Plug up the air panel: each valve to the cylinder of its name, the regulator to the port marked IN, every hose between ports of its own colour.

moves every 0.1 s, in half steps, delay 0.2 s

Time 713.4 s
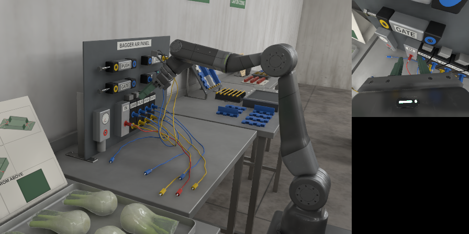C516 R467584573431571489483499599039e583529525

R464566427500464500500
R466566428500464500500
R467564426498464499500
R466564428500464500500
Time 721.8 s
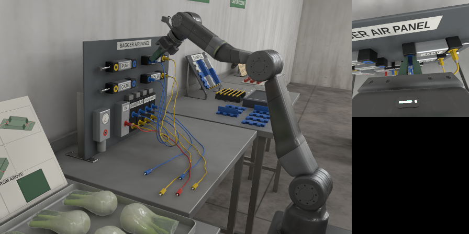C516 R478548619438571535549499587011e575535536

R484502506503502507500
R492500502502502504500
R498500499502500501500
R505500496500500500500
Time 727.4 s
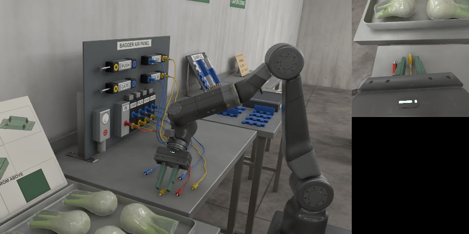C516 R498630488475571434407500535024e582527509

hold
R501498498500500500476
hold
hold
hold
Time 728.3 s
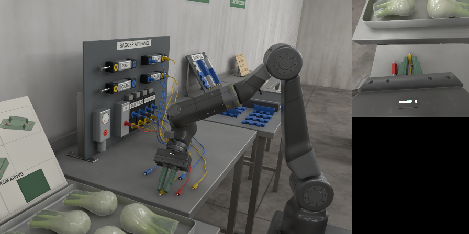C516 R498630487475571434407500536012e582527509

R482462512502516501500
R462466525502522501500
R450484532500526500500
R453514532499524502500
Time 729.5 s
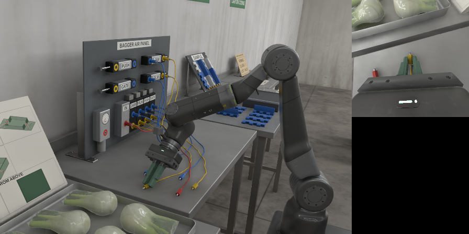C516 R486630495457571443420500560012e580528510

hold
hold
R503500499
hold
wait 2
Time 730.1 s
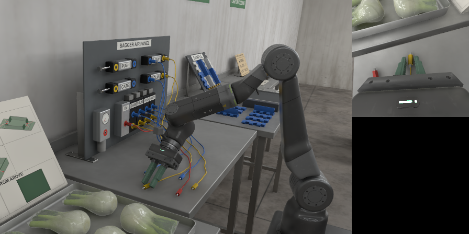C516 R486630495457571443420500560022e580528510

hold
R503478502500498500500
R510458507500496500500
R529450521502492501500
R547450538500488500500
R563456550500484500500
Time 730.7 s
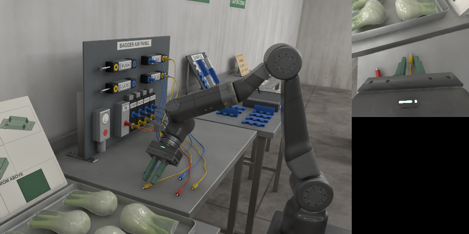C516 R488624497459571442418500558022e585526510

R569466555500484500500
R574476555500484500500
R574488555500484500500
R564512544500484500500
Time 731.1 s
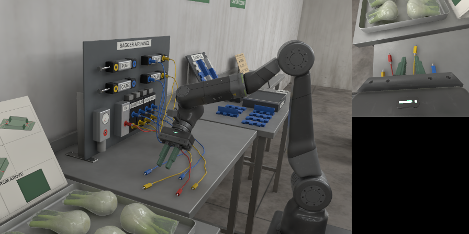C516 R503616509466571438412500548022e595524512

R549534527500486500500
R527540510500490500500
R508532498
R501518496501498498500
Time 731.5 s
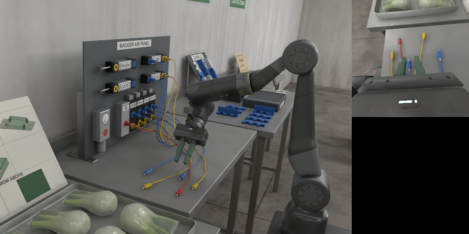C516 R513621516472570435408499539022e595524515

R499506497
hold
hold
R503514499500504500500
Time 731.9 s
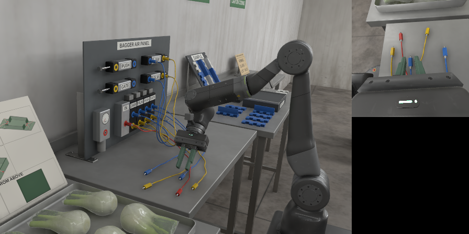C516 R513623515473571435408500539022e593524515

R503528499500506500500
R500532500
R500526500
R500514500
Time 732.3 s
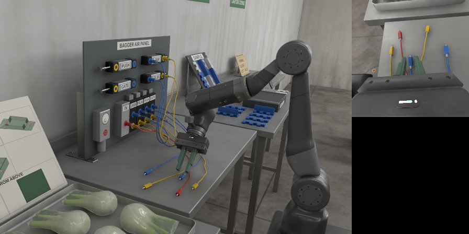C516 R513627515471571436409500541022e591525516

hold
hold
hold
hold
R503500499500500500478
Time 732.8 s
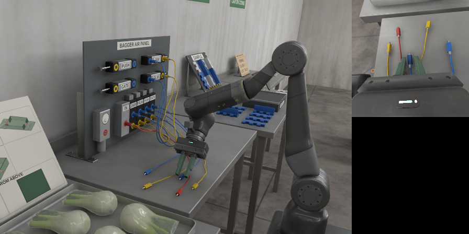C516 R513630515471571436409500541022e590525517

hold
hold
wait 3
R500486500500504500500
R499466502500512500500
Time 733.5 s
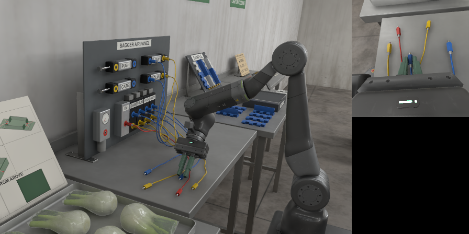C516 R513630515471571436409500541012e590525517

R497444508499520502500
R492430519499528502500
R488426533500534500500
R484426542500536500500
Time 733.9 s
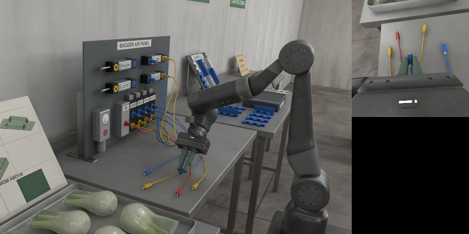C516 R512620517462570440416500554012e600523513

R480430549500536500500
R477434554500536500500
R475436557500536500500
R475438560502536501500
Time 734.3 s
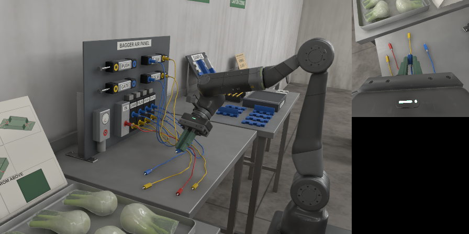C516 R508604528448571452433500574012e609521510

R474442562502536501500
R472444561500536500500
R470446564500536500500
R472448565500536500500
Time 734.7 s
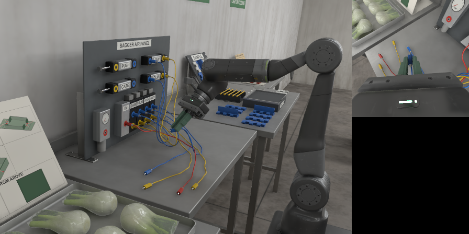C516 R503593540438571466453500588012e612521508

R471448567502536501500
R469450566502536501500
R467452565500536500500
R466452566500538500500
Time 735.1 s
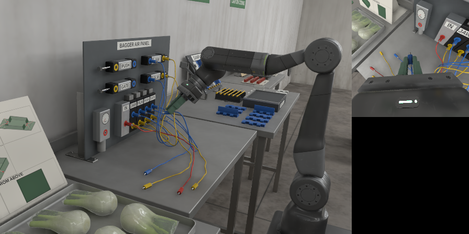C516 R496580556431571487481500598012e611521509

R465454568502538501500
R462458569502536501500
R456464567501536503500
R450470565499536502500
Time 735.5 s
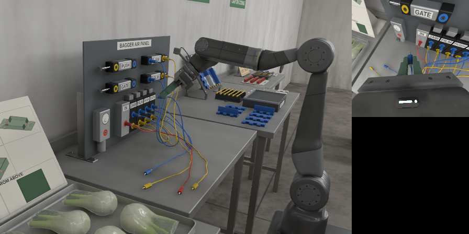C516 R489572569430571504506500600012e604522512

R446482558500534500500
R445496548502532501500
R451506535502528501500
R464508522502520501500
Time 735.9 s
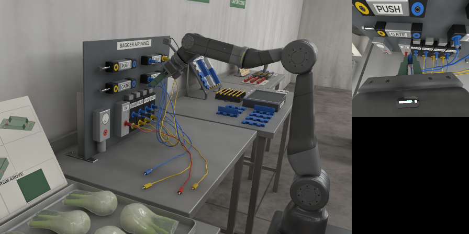C516 R478567583433571522531500595012e592525517

R479506510500512500500
R493500503
hold
R503498499
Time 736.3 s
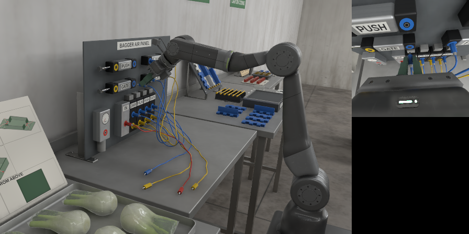C516 R470568587437571531544500590012e586527519

hold
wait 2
R504498498
hold
hold
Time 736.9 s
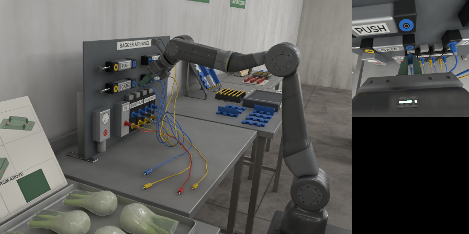C516 R471568587437571530543500590012e586527519

hold
R496500502502502501500
R488500507
R486498507
R487498506499502502500
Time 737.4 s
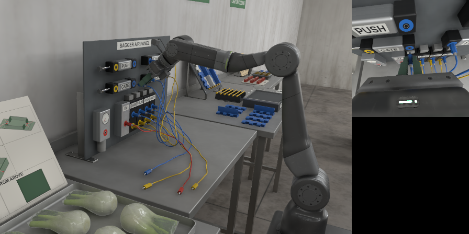C516 R469568588437571532544499590012e584527519

R487498506
R484498506
R483496508502500504500
R479498510
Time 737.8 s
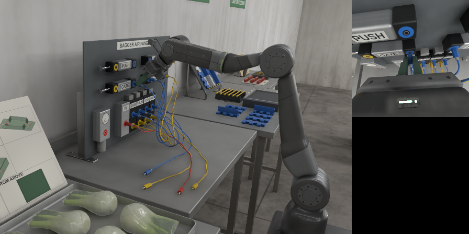C516 R466569589437571531545500589012e581529521

R472498513505500508500
R469500515
R472500513503500509500
R475500512503500509500
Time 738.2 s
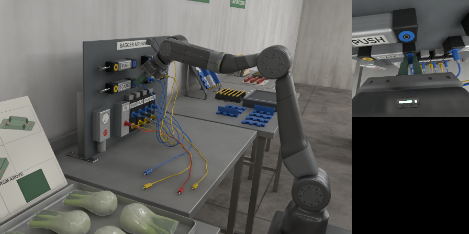C516 R465569590437571532545500589012e579530522

R483500508503500507500
R493500503502500504500
R500498500502500501500
R504498498500500500500
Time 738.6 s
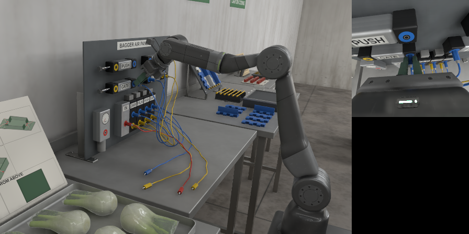C516 R465568590437571532545500589012e580530521

R504498498
R504498498
hold
hold
R504498498500500500513
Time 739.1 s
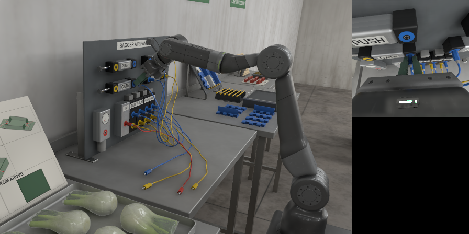C516 R465568590437571532545500589012e580529521

hold
hold
hold
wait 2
R509490494500496500500
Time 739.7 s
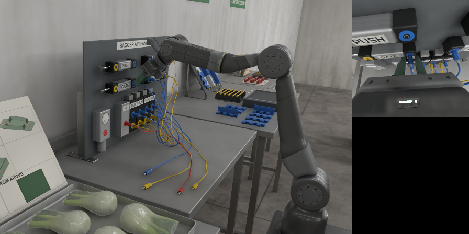C516 R466568590437571532545500589025e581529521

R524476485500490500500
R539466470500480500500
R546468451500472500500
R545482434500466500500
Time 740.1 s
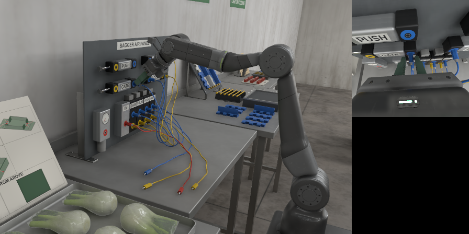C516 R469565587435571528540500592025e586527520

R541498422500464500500
R536514419500464500500
R532528418500464500500
R525540421498464499500
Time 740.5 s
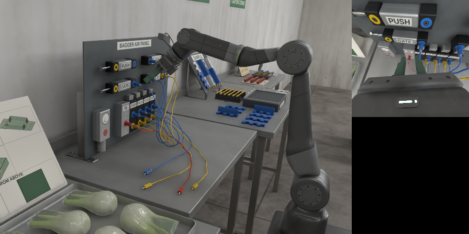C516 R477563573430570511516500599025e598523514

R521550423498464499500
R518556428500464500500
R516558432500464500500
R514560435498464499500
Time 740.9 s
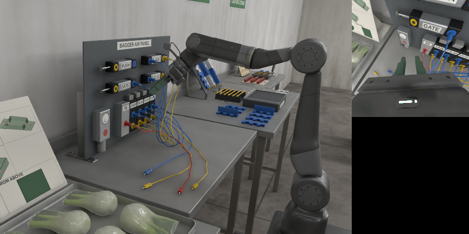C516 R483574554430570490485500599025e603522511

R513566437498464499500
R510568440500464500500
R507570442500464500500
R504572446500464500500
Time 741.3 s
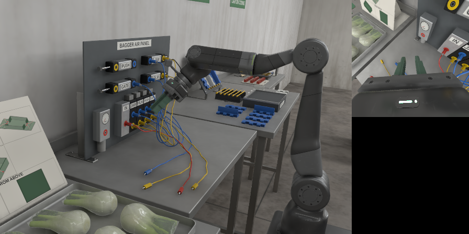C516 R485587542434570473462500593025e602522512

R502574449501464498500
R501574451500464500500
R500578452500464500500
R497576460500464500500
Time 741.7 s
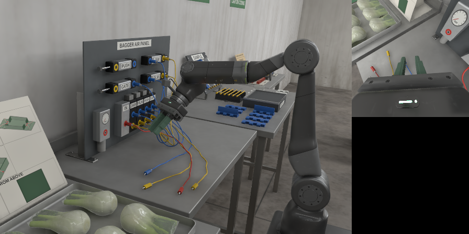C516 R485603530444571457439500579025e593524515

R494570465500468500500
R493558474500474500500
R497542483500482500500
R498524492500488500500
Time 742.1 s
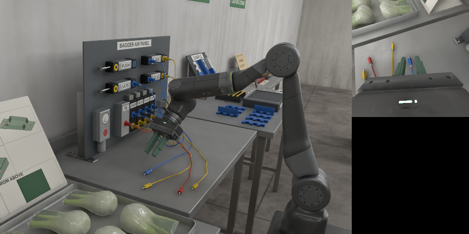C516 R484619521456571444421500561025e580529518

hold
hold
hold
hold
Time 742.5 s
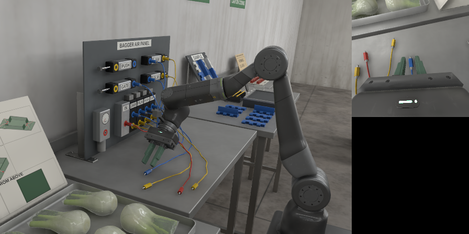C516 R484623520461571441417500555025e577530519

hold
R502514501
R503528502500502500500
R503532502
R503526499
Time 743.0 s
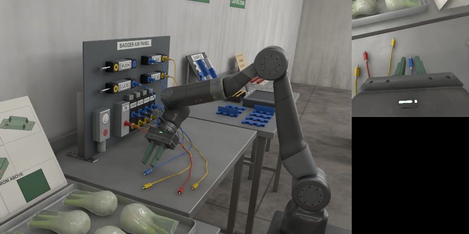C516 R484626520461571441417500555025e576531520

R503514499
R503504499
hold
hold
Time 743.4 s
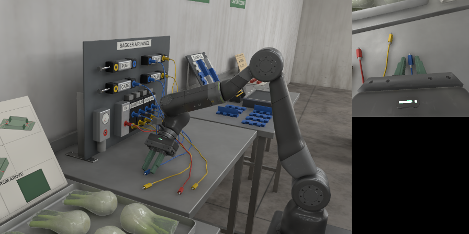C516 R484630520460571441417500556025e574532520

R501498498500500500475
hold
hold
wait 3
R504486501500504500500
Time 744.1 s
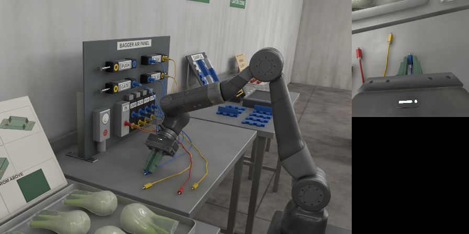C516 R484630520460571441417500556012e574532520

R504464501500510500500
R511440505500518500500
R519424515500526500500
R521414526500532500500
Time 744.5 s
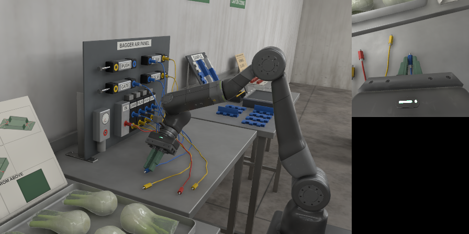C516 R484625520457571443420500560012e580529518

R518410538500534500500
R513412546500536500500
R508414553502536501500
R504416555502536501500
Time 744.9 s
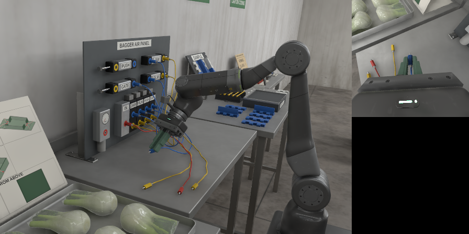C516 R488607527445571455437500578012e597523513

R502418559500536500500
R498420561500536500500
R495420563500536500500
R493422565500534500500
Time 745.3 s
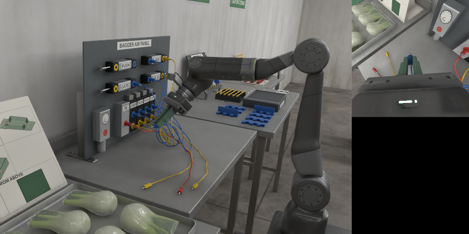C516 R489589540435571472460500592012e606522510

R492424567502534501500
R490426567502536501500
R487426568500536500500
R484428568500536500500
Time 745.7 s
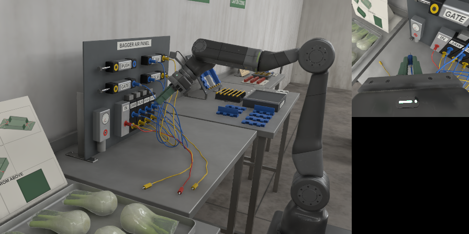C516 R487570556430571492489500599012e607521510

R483430570502536501500
R477434571502536501500
R472438572499536502500
R464450570499534502500
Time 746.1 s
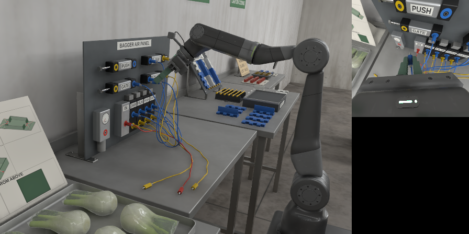C516 R484557569430571509513500599012e601522513

R454466563502532501500
R455486547502526501500
R463502528502518501500
R479504515502512501500
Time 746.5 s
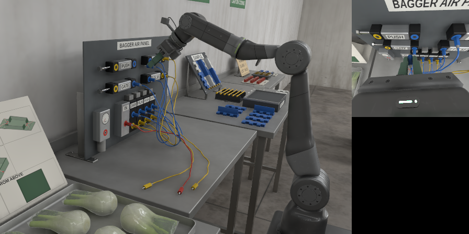C516 R475547584434571526537500593012e587526519

R491502503
hold
hold
R503498499
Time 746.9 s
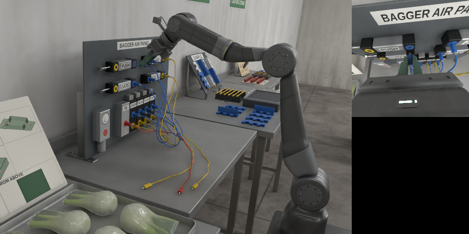C516 R471548587436571531544500590012e584528520

R499498502
R490498508500502500500
R485500509500504500500
R486498507
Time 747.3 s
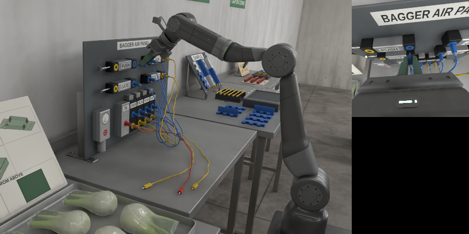C516 R469548588437571532544500590012e582528520

R488496504502500501500
R487498506
R485500509501500503500
R479500510
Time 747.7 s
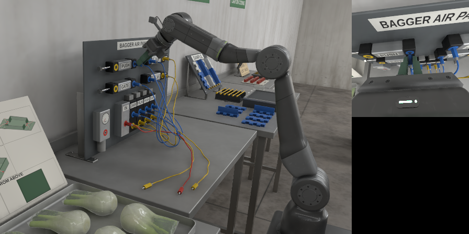C516 R466548589437571532545499589012e579530522

R475502512503500507500
R469502515505500508500
R469502515505500508500
hold
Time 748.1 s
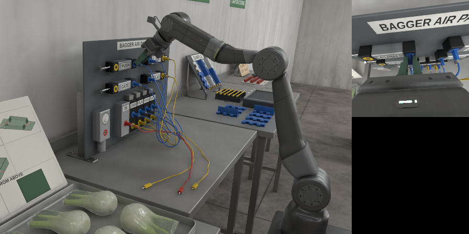C516 R465548590437571532545500589012e576531523

R479502510
R488500507502500504500
R496500502501500503500
R503500499500500500500
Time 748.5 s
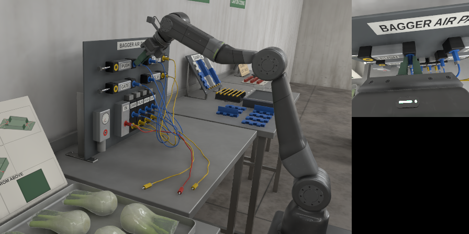C516 R465548590437571532545500589012e576531523

R506500499
hold
hold
R504500498500500500512
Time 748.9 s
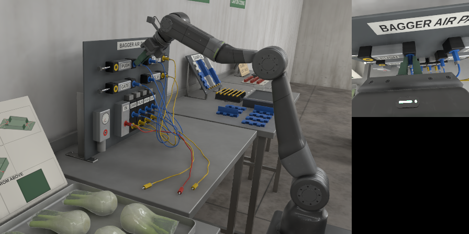C516 R465548590436570532545500590012e577531522

hold
hold
hold
hold
hold
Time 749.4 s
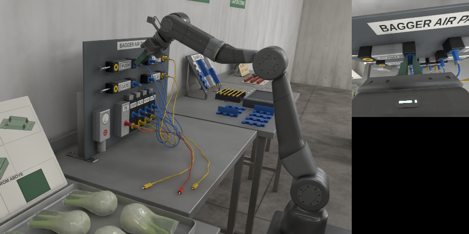C516 R465548590436570532545500589024e578530522

R504496498
R519482489
R538470475500498500500
R554470450500488500500
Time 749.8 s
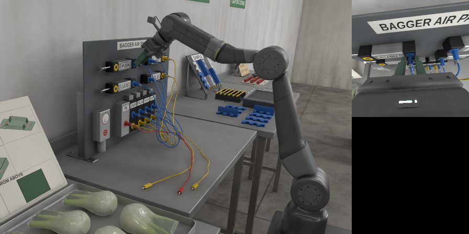C516 R466547589436570532545500589024e579530522

R561482425500474500500
R563502414500466500500
R560522412498462499500
R557540413499462497500
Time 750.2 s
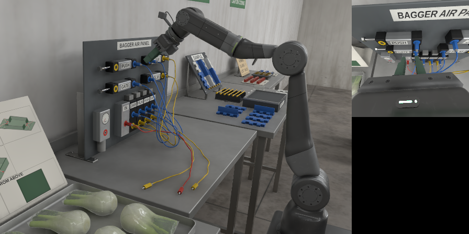C516 R480545572431570519526500597024e595524514

R555550416500462500500
R551560421500462500500
R549566425498462499500
R545572427498462499500
